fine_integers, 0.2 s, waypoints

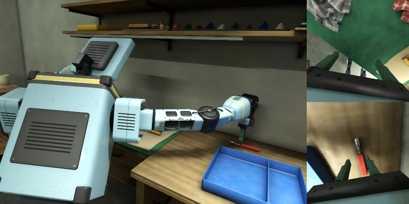R 334 -817 62, -1 1 -100, 88 -47 -1, 44. L 476 81 169, 0 0 -100, 0 -100 0, 110. Base. Camera -710 -414 513, 96 9 -27, 11 -99 5
33445,-81702,6231,-26803,-16145,1,4395,47624,8111,16934,31416,7,16,11000,0,0,0

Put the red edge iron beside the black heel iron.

33373,-83025,4750,-26860,-16174,97,4396,47631,8137,16878,31420,14,2,11000,-5,-19,1
